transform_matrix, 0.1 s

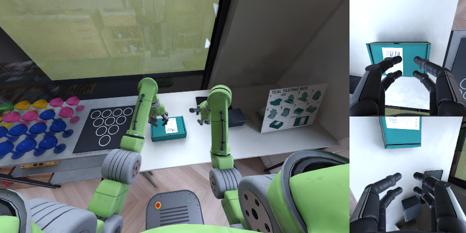R 500 -211 955, 38 0 -92, 92 -2 38, 25, tips 18 -20 147, 18 20 147, -18 21 147, -18 -21 147. L 513 30 923, -1 -10 -100, 2 100 -10, 24, tips 18 20 147, 18 -20 147, -18 -20 147, -18 20 147. Base. Head -7 52. Camera 108 -9 1482, 61 -7 -79, -12 -99 0
right matrix: 0.020 0.924 0.381 0.500 1.000 -0.020 -0.004 -0.211 0.004 0.381 -0.925 0.955; gripper: 0.025; thumb: 0.018 -0.020 0.147; index: 0.018 0.020 0.147; middle: -0.018 0.021 0.147; ring: -0.018 -0.021 0.147
left matrix: -1.000 0.021 -0.010 0.513 0.022 0.995 -0.096 0.030 0.008 -0.096 -0.995 0.923; gripper: 0.024; thumb: 0.018 0.020 0.147; index: 0.018 -0.020 0.147; middle: -0.018 -0.020 0.147; ring: -0.018 0.020 0.147
base: 0.000 0.000 0.000
head: -0.119 0.902

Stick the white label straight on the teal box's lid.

left matrix: -0.999 0.047 -0.025 0.512 0.050 0.987 -0.151 0.075 0.018 -0.152 -0.988 0.947; gripper: 0.025; thumb: 0.018 0.021 0.146
head: -0.117 0.901
